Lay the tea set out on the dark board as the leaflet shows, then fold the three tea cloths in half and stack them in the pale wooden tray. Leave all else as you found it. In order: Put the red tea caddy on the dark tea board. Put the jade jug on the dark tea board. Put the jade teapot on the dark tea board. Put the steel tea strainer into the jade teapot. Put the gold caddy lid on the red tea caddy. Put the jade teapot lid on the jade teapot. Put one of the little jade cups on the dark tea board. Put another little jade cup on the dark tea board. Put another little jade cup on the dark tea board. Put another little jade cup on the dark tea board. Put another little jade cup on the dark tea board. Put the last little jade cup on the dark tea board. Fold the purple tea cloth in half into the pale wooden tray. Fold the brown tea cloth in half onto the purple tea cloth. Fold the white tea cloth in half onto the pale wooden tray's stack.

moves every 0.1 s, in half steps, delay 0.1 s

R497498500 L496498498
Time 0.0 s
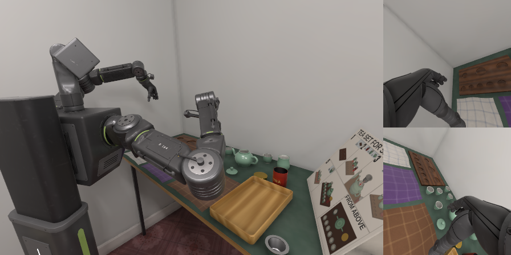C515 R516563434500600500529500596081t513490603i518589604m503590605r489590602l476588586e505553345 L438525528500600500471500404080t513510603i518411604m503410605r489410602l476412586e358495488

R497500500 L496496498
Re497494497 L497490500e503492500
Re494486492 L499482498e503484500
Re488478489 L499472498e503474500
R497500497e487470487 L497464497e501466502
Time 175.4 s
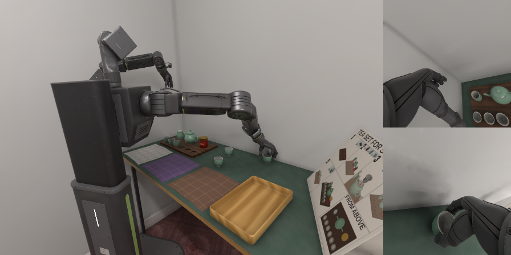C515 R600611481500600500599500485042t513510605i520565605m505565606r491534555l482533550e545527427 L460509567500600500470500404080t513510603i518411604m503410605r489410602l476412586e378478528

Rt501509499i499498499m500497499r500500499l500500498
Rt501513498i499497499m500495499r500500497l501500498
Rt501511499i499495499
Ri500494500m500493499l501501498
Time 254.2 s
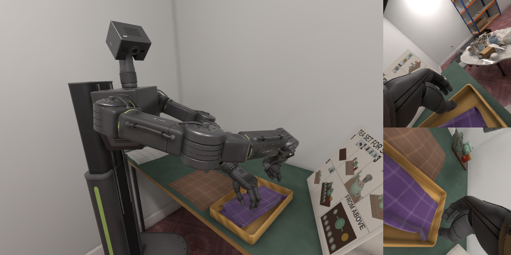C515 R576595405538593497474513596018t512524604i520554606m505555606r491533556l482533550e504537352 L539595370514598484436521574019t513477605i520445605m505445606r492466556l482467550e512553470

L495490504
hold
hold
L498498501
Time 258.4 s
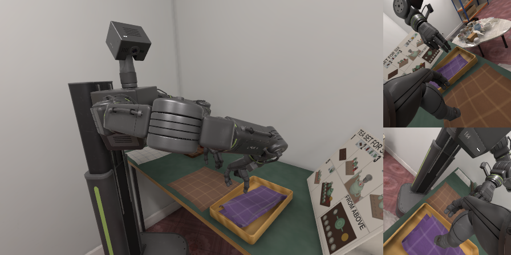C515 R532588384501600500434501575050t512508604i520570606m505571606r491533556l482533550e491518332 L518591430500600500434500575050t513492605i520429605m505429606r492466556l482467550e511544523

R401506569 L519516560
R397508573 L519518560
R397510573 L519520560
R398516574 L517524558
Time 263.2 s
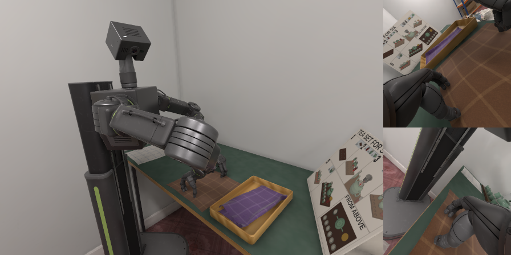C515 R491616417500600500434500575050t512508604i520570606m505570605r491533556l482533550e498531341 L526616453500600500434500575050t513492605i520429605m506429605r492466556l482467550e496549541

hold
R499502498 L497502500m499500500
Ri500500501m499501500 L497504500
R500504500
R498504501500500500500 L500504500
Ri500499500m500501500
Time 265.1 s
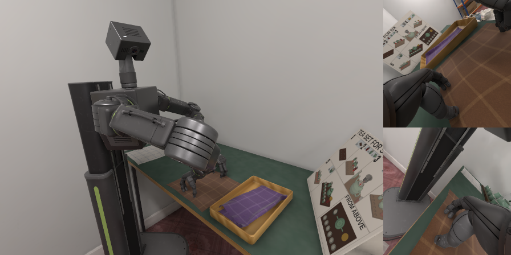C515 R491616417500600500434500575047t512509604i520570605m506567605r491533556l482533550e498532341 L526616453500600500434501575043t512488604i520432605m505431605r492466556l482467550e496550541

Rt500505500i500499500m500495500 Li500505500
Rm500495500 Lt500496500i499505500m500505500
R499504498m500495500
Rt500505500i500499500 L497504503t500496500m500505500
Rm500499500 Lt500496500i500506500m500505500
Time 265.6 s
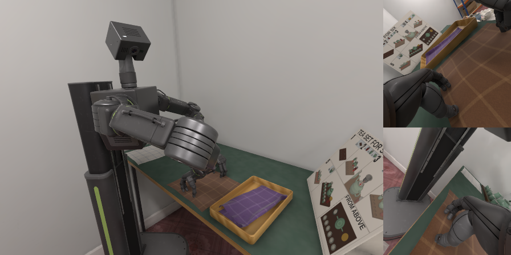C515 R491616417500600500434500575042t512512605i520570605m506563605r491533556l482533550e498532341 L526616453500600499434501575039t512486604i520434606m505434605r492466556l482467550e496550541

Rt501505500 L498506501t500496500m500505500
Lt500496500i500507500m500505500
Lt500496500i500507499m500505500
Rt500505500m500499500 Lt500496500i500505499m500506500
Lt500496500i500503499
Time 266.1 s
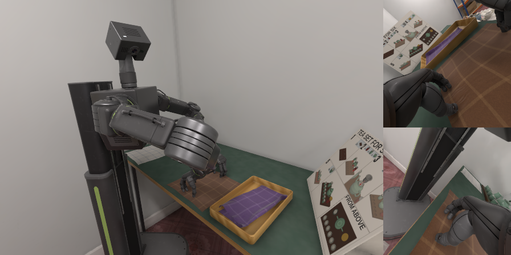C515 R491616417500600500434500575042t512513605i520570605m506564605r491533556l482533550e498532341 L527616453501600499434501575034t513483605i520437606m506436606r492466556l482467550e496550541

Rt501506500 L497504503t500495500m500501500
hold
Rt501503500 L496506501t500494499
Rt501513498i499494500m500494499r500500499l500500499 Lt500494499
Rt502524494i499488499m499489497r500500497l500500498 Lm499501499
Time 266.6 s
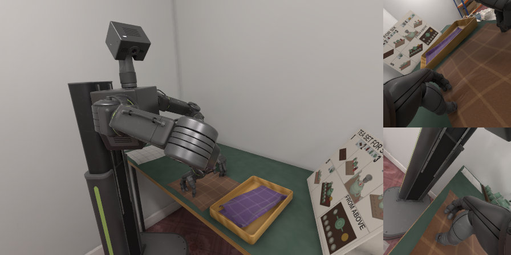C515 R491616417500600500434500575042t512513605i520570605m506564605r491533556l482533550e498531341 L526616453500600500434501575030t512479605i520440605m506434606r492466556l482467550e496550541

Rt503532490i498484498m499485495l501500498 Lt500496500
Rt503525490i499482497m499488496l501501498 L498504501
Rt502514495i499483497m500491498r500500498l501501498 Lt500497500m500500501
Ri499488497m500494499r500500498 Lt500496500m500499500
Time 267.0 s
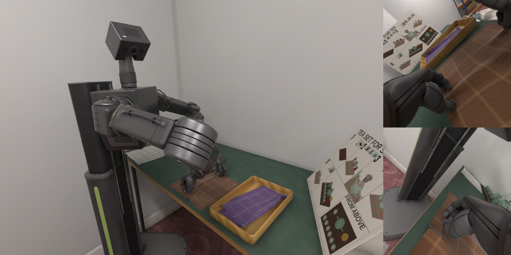C515 R491616417500600500434500575000t515544596i519556604m504548601r491534553l482533547e498532341 L526616453500600500434500575026t512476605i520439605m505435605r492466556l482467550e496550541

R500498500t497483509i501503502m501504505r500500503l500500503 L499500498
R498498501t497485509i501502503m501503505 Lt500495500m500499500
Rt498488507i501501502m501501503 Lt500494499
R497500500t499499502i501499501m500497501l500500501 Lt500493499
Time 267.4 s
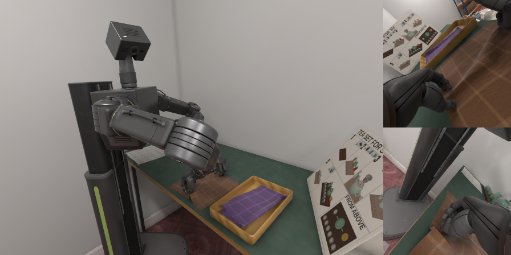C515 R491616417500600500434500575005t513533604i519552605m505548605r491533555l482533550e499532341 L526616453500600500434500575026t512475605i520439605m505434605r492466556l482467550e497549541

Rt500504500i500497500m500496500 Lt501495498i499501500m500501500
Rm500495500 Lt502487496i499506499m500506499r500500498l500500499
Rt500505500i500496500m500495500 Lt503479491i499511498m500511498l500500498
Rt500505500i500496500m500495500 Lt503475487i499513496m500513496r500500497l501500498
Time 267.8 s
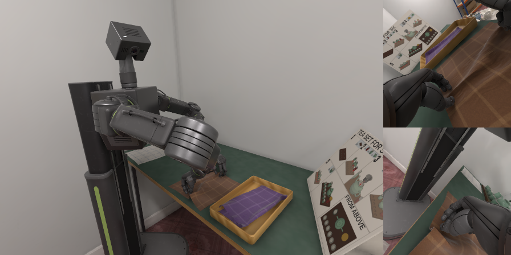C515 R491616417500600500434500575001t513534605i520550605m506544606r491534555l482533550e498531341 L526616453500600500434500575013t513466603i520443605m505437605r492466555l482467550e497550541

Rt500506500m500494500 Lt502482491i499510497m500510497l501500498
Rt500507499i500496500 Li499509497m500506498r500500498l501500498
Ri500496500m499498499 Li498510497r500500498l500500498
Ri500496500 Lt502489494i498511497m500505499r500500498l500500498
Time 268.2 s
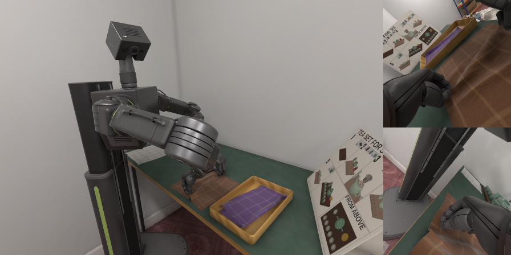C515 R491616418500600500434500575000t514536606i520545605m506542607r491534555l482533550e499531341 L526616453500600500434500575000t514454598i520446604m505446602r492466552l483467547e496550541

Rt499496499i500501500m500504498 Lt501493496i498509497m500503499
Rt499489499i500507500m500511498 Lt500510503i500499500m500495501r500500501l500500501
R498504501t499482498i500516500m500518499 Lt499530506i500487501m500486502r500501502l500500503
R497502503t500474497i499521499m499518500 Lt499537506i501483501m500484503r500500502
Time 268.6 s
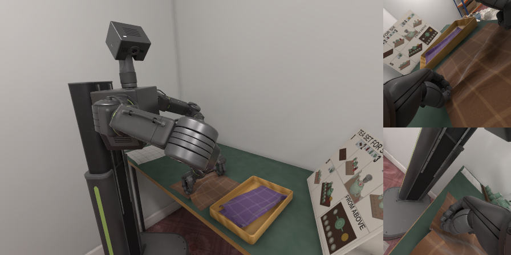C515 R491616417500600500434500575002t513533604i520547605m506549604r491534555l482533550e498531341 L526616453500600500434500575000t514458599i519446604m505444603r492466551l482467546e497550541

Rt500471497i498528498m500516501 L498498501499500498500t499529503r500500502
R494502502t501476497i498528497m500512501 Li500489500l500500502
Rt500491500i498521496m500510500 Lt500507500i500496500m500496500r500500502
R494500502t500502503i501502501m500510501 Lt500502500i500499500m500496500
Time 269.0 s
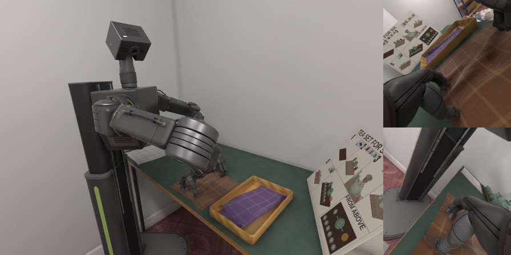C515 R490616418500600500434500575056t513503601i518578603m505565605r491534555l482533550e499532341 L526616453500600499434501575048t512491604i520428605m505431605r492467554l482467549e496550542

Rt500508503i502489503m500497500 Li500501500
R497502503t501518501i501482503m500489499r500500498l500500498
R497504503t502529497i500481500m500483496 Li500501500
R497502503t502528495i499484499m500486496r500500497l501500498 L499502498499500498500
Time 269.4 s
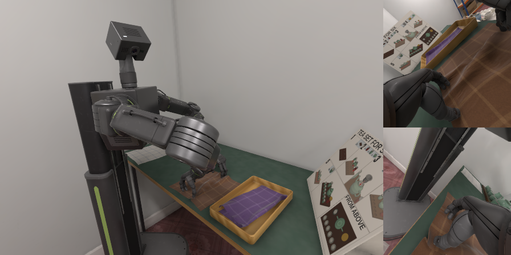C515 R490616418500600500434500575042t513510604i519569605m505561604r491534554l482533549e499531342 L526616453501600499434501575051t512492604i520429605m505428605r492467555l482467550e496550542

R497502503t501517497i500487499m500491499l501501498 L499504498
Rt500503499i500490499m500495501r500500498 Lm501500500
R498502501t499495502m500497502r500500498l500500498 Lm500501500
R497502500t499494502i500496500m500498502r500500498l500500498
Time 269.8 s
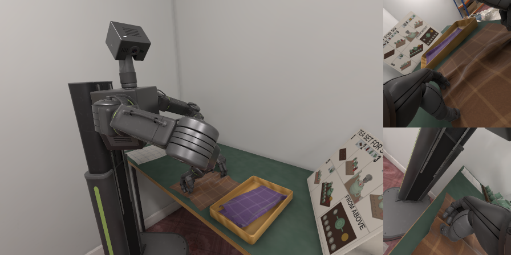C515 R490616419500600500434500575009t514531601i519556604m505549602r492534552l482534547e499532342 L526616453501600499434502575051t512493604i520429605m506429605r492467555l482467550e496550542

R496502501t499495502r500500498
Rt499496501m500499501r500501498 Lt501499500
Rr500501500 L498504501499500498500t501498500
Ri501499501r500501501l500500501
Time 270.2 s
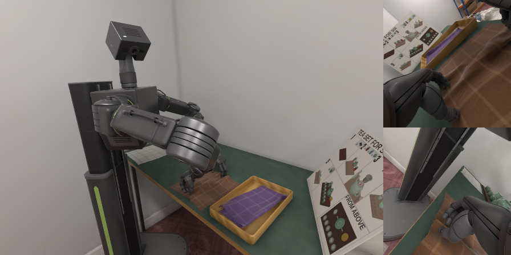C515 R489616419500600500434500575013t513526603i519554604m505548604r492534549l482534545e499532342 L526616453501600499434501575051t512493604i520429605m505429605r492467555l482467550e496550542

Rt500498501r500500502l500500502
Rt500498501r500500502
Rm500499500r500500502l500499502
Ri500499500r500500502
R499502498 L499502498t500496500i500503500m500503500
R499498498t500496500i500503500m500505501r500500501l501500501 L499498498t500492500
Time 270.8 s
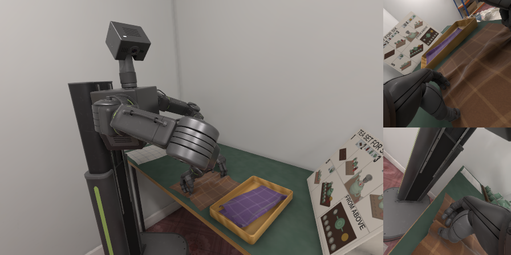C515 R489616419500600500434500575014t513524604i520553605m505547604r492534553l482533548e499532342 L526616453501600499434502575051t513492604i520429605m505429605r492467555l482467550e496550542

R499494498501500502500t500491500i501509500m500514501r500500502l501500501 L499494498t501480498i499509500m500509499r499499499l500500498
R499484498t500488500i500514500m500519500l500500501 L499484498t502469494i499514498m500514497r500500497
R497476500m500516500l500500502 L496476501t500503500i500499500m500499500r500500501l500500501
R492470509m500509500r500500501 L489470506t499514502
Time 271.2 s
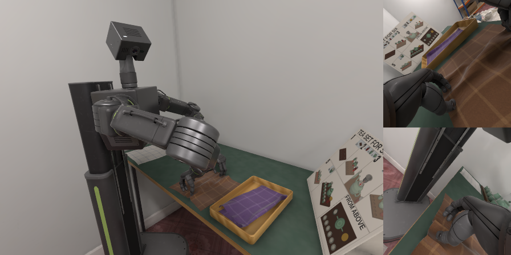C515 R489614419499600501434499575039t513513604i520565605m505564605r492534555l482533549e499531341 L526614453501600499434502575018t514471602i519440605m505440604r492467553l482467549e496549542

R489474515501498502500i500502500 L486474509r500500502l500500501
hold
hold
hold
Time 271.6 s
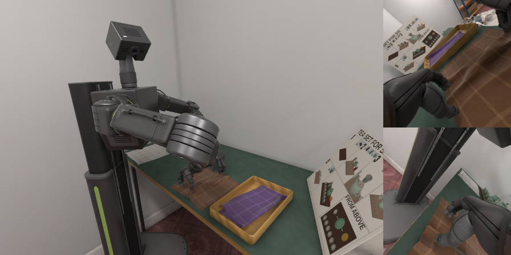C515 R488611421499600501434498575044t513511604i520567605m505568605r492534555l482533550e499530342 L525611454502600498434502575043t512488605i520432605m505432605r492467555l482467550e495548544

R497500503 L496498501
R494500508 L490498503
R488498517 L482498510
R484498524 L476500515
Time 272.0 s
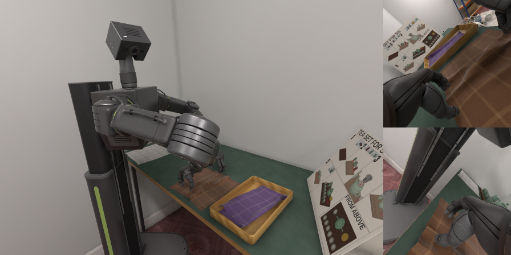C515 R488611422499600501433498575044t513511604i520567605m505568605r492534555l482533550e500530342 L524611454502600498434502575044t512489605i520432605m505432605r492467555l482467550e494548544

R479498531 L468500518
R478500536 L464500519
R475500539 L461500522
R477504538502502499500 L463502521501500502500
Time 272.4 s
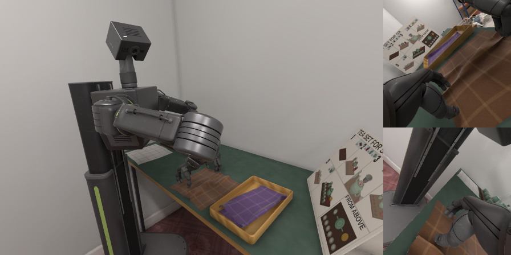C515 R485611427499600501433498575044t513511604i520567605m505568605r492534555l482533550e502530346 L519611458502600498434502575044t512489605i520432605m505432605r492467555l482467550e491547547

R480510529 L470510517
R485518520 L479518512
R492520512e508510519 L488520507
R494518505500500500500 L494518502
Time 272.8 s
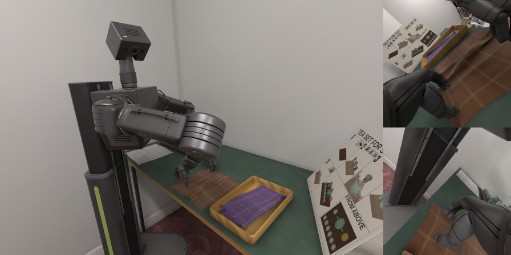C515 R482613432499600501434498575044t513511604i520567605m505568605r492534555l482533550e505532352 L515613461501600499434502575044t512489605i520432605m505432605r492467555l482467550e487548550

hold
hold
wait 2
R497500500 L497500500
R497504500 L497504500
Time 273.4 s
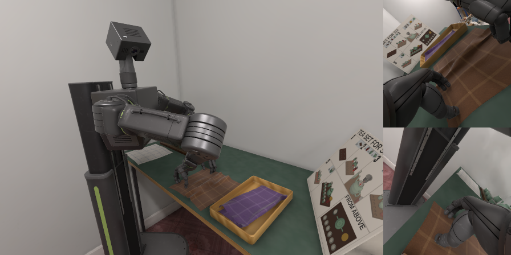C515 R482615432499600501434498575044t513511604i520567605m505568605r492534555l482533550e506532354 L515615461501600499434501575044t512489605i520432605m505432605r492467555l482467550e487549550

R497506500 L497506500
R499508498 L499508498
R500506500 L499506498
R500504500 L499504498
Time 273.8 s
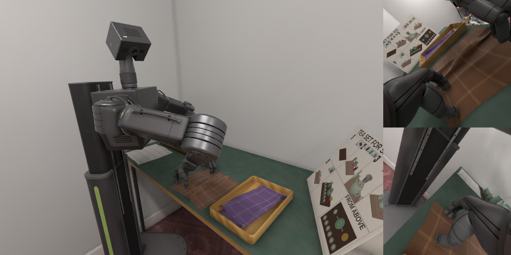C515 R482616432499600501434498575044t513511604i520567605m505568605r492534555l482533550e506533354 L514616461501600499434502575044t512489605i520432605m505432605r492467555l482467550e487549550

hold
R497502500 Lt501500500
hold
Rt499500501
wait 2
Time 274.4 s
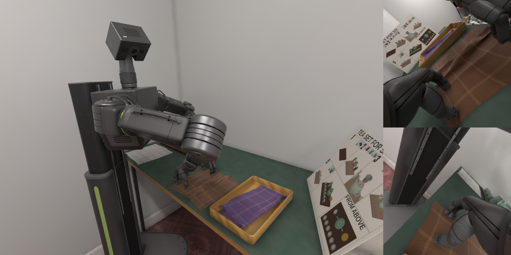C515 R482616432499600501434498575044t513511605i520567605m505568605r492534555l482533550e506533354 L515616461501600499434501575044t512489604i520432605m505432605r492467555l482467550e487549550

L498502501
R497502503 L497502503
R495500504 L495502504
R491500508 L492502506t501500500
R488500510 L489502509
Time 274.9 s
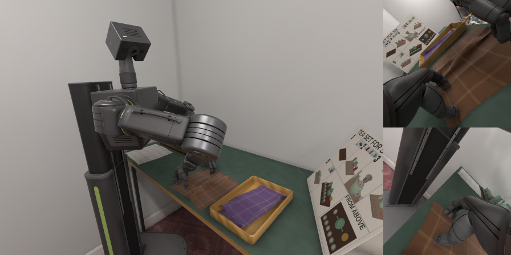C515 R482616433499600501434499575045t513510605i520567605m505568605r492534555l482533550e506533355 L514616461501600499434501575043t512488604i520432605m505432605r492467555l482467550e487549550

R484500516t500506499i500497500m500497499l500500499 L488502510t501502500
R483500517t501516497i500493499m500493498r500500498l500500498 L486500511
R481500518t502526494i499488498m500488497 L485502513t501505500
R482500515i499488498m500489498r500500497l501500498 L486502514
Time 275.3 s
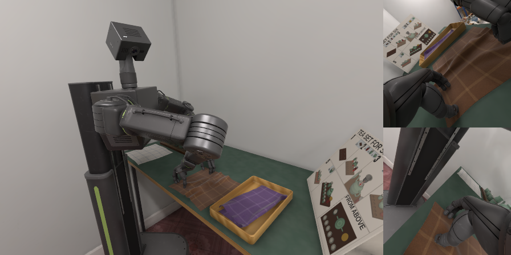C515 R480616435499600501434499575038t513514604i520564605m505565604r492534555l482533550e507533357 L513616463501600499434501575041t513486604i520432605m505432605r492467555l482467550e485549551

R482500515t499490502i500506501m500505502r500500501l500500501 L485502513t500505500
R483500517t499480504i501512502m500511503 L485502513t500506501
R483502517 L485502513t500506501
R483502517r500500501 L487502513t500506501
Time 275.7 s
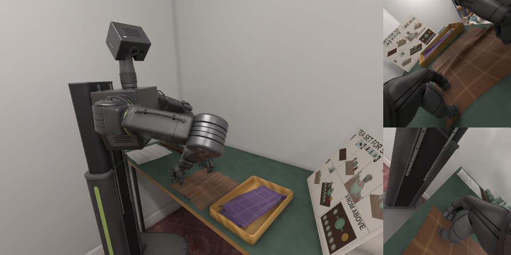C515 R477616438499600501434498575031t513519604i519563605m505563605r492534554l482533549e508534360 L511616465501600499434502575042t513487604i520432605m505432605r492467555l482467550e483548553

R485502513t499494500 L487502513t499507500
R488502510t499497500 L489502509
R489502509 L491502508t499508500
Rt499502500
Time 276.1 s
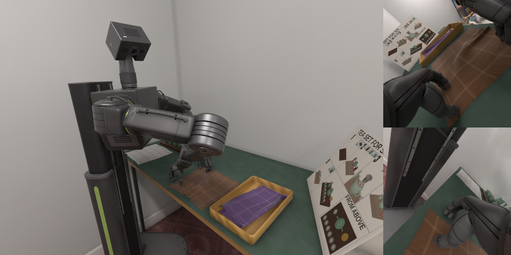C515 R475616440499600501434499575048t513507604i520568606m505568606r492534555l482533550e509534363 L510616467501600499434501575043t513488604i520432605m505432605r492467555l482467550e481547555

Rt499505500 L495502504
R496500501t499507500 Lt499507500
Rt499508500
Rt500508500
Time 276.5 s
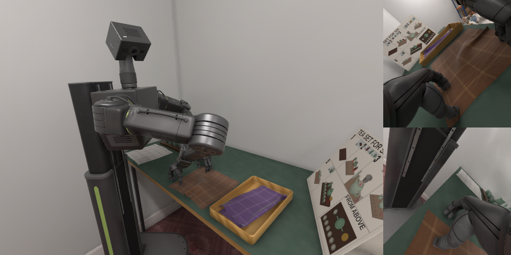C515 R474616441499600501434499575048t512507604i520568606m505568606r492534555l482533550e509535364 L509616467501600499434501575044t513489604i520432605m505432605r492467555l482467550e480547555

Rt500507500
hold
Rt500506500
Rt501506500 Lt498506500
R498498501 L496500501
R497492500 L496494501
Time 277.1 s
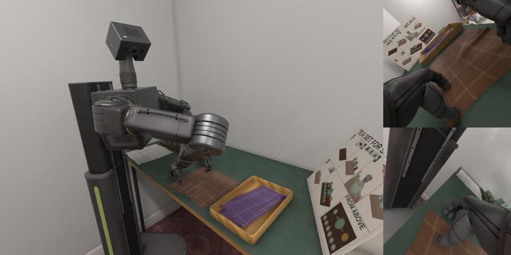C515 R474616441499600501434498575043t512512605i520568606m505568606r492534555l482533550e509535364 L509616467501600499434501575045t513490604i520432605m505432605r492467555l482467550e480547555

R499480498 L497484500
R500468497t500498500 L499474498499500498500t500502500
R502468496t500496500 L499474498t501496500
Rt500496500 Lt501495500
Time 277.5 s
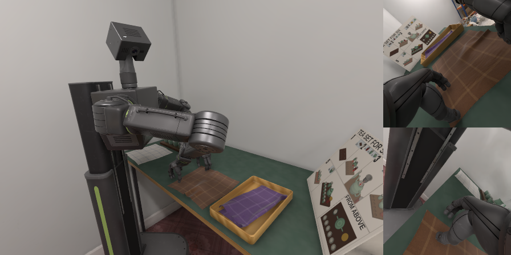C515 R475612441499600501434498575041t513515605i520568606m505568606r492534555l482533550e509533363 L509613467501600499434502575050t511495604i520432605m505432605r492467555l482467550e480546556

L499492498t501495500
hold
hold
hold
hold
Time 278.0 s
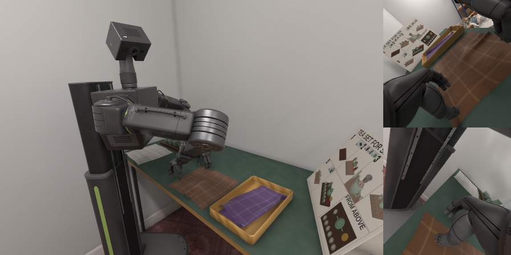C515 R475611441499600501434498575044t513512605i520568606m505568606r492534555l482533550e509531362 L509612467501600498434502575044t512489604i520432605m505432605r492467555l482467550e479545556

R496500498
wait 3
R509494482t500504500i500497500m500496500 L509492490t500502500i500498500m500498500
R522490466t500505500i500495500m500495500 L523486481
R534492453t500505500i500495500m500495500 L534486472
R539496450t500504499i500498499m500498499 L538490468
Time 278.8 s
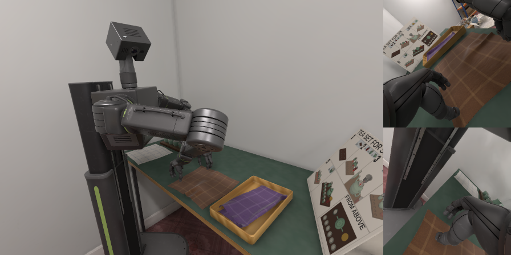C515 R478610437499600501434498575035t513516605i520564606m505563606r492534555l482533550e508530357 L512611465501600498434502575047t512491604i520431605m505430605r492467555l482467550e482546554

R540498448t501513498i499494499m500493498r500500499l501500499 L538494468
R540498448t500502500i500498500m500498500r499500500l501500500 L538498468
R540500448500500500500t501509498i500494499m500495499r500500499l500500499e473496449 L541498468
R539500450t499494501i500502500m500503501r500500501l500500501 L541498468
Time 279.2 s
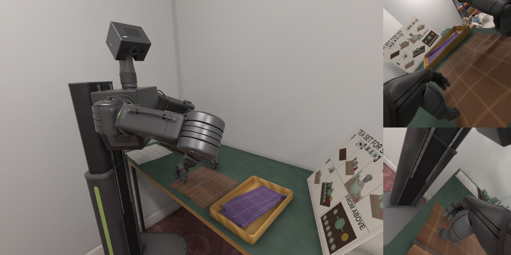C515 R484610429499600502434498575025t513522604i520560605m505559605r491534555l482533549e504530349 L518610460501600499434502575048t512491604i520430605m505430605r492467555l482467550e487547551

R537502454 L535500471
R532502460i500503501 L529504476
R521508472 L518508485
R510510484 L509510492
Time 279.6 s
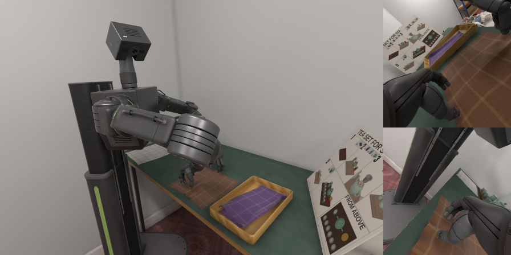C515 R490610421499600502434498575031t512518604i520562605m505561605r492534556l482533550e500530342 L524610456501600499434502575048t512491604i520430605m505430605r492467555l482467550e492548546

R503510495 L503510497
hold
L497502500
R497500500
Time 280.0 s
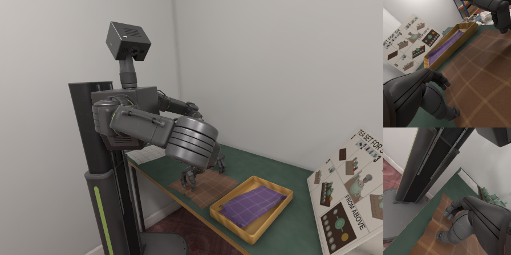C515 R491612420499600502434498575032t512517605i520561605m505562605r492534556l482533550e499531341 L525612455501600498434502575048t512491604i520430605m505430605r492467555l482467550e493549545

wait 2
R497502500 L500500500
R497506500 L500504500e505496496
R498510501 L499508498
R498512501 L499512498
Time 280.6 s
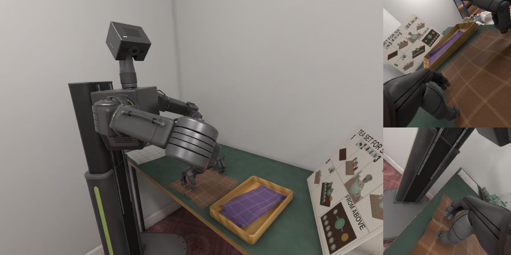C515 R491612420499600502434498575032t512517605i520561605m505562605r492534556l482533550e499531341 L525612455501600499434502575048t512491604i520430605m505430605r492467555l482467550e494549544

R498514501 L499512498
R498512501 L499510498
R497510500 L499508498
R497506500 L499506498
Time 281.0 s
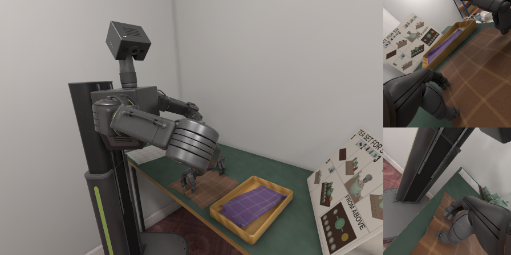C515 R491614420499600502434498575032t512517605i520561605m505562605r492534556l482533550e499533342 L525614455501600499434502575048t512491604i520430605m505430605r492467555l482467550e494550544

R497506500 L497504500
L497504500
R500506500 L498504501
R500506500 L500506500
